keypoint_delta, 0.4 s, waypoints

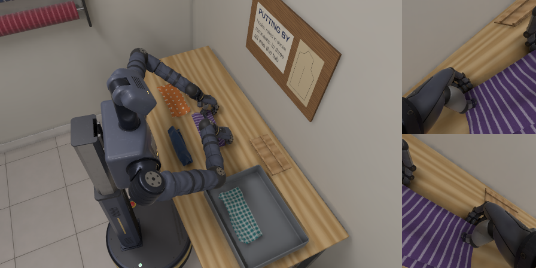R 129 1398 1040, -2 100 8, 95 -1 31, 29, tips 15 25 124, 21 69 125, 4 69 125, -13 68 122, -27 71 109. L 70 1398 1229, 3 100 -7, -95 1 -31, 28, tips 15 -25 125, 21 -68 125, 4 -69 125, -12 -69 122, -27 -71 109. Base. Camera 1414, 1 79 61, 100 -1 0

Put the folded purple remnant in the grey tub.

R498504499508500503492501497t501504499i500496500m500497500r500496500l500494500 L497504500509501502493501497t500494499i500503500m500503500r500505500l500505500 B500500500
